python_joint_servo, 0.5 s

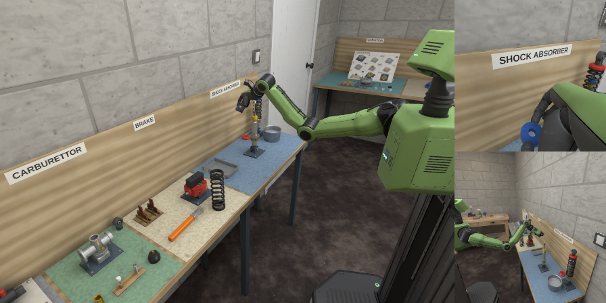R joints 57 30 80 -95 64, 677 -449 312, 49 12 -86, 29 -96 3, 17, tips 17 25 107, 18 67 108, 6 45 65, -10 42 57. Torso joints 626. Base. Camera 479 791 768, 18 -86 -48, -98 -19 -3
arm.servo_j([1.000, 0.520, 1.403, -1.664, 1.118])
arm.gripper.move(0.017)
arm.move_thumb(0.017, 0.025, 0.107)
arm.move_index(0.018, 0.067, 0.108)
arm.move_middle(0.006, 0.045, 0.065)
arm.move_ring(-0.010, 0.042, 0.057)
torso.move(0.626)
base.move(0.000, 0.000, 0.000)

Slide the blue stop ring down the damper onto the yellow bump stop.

arm.servo_j([1.093, 0.694, 1.261, -1.745, 1.102])
arm.gripper.move(0.001)
arm.move_thumb(0.017, 0.027, 0.106)
arm.move_index(0.018, 0.063, 0.106)
arm.move_ring(-0.010, 0.041, 0.058)
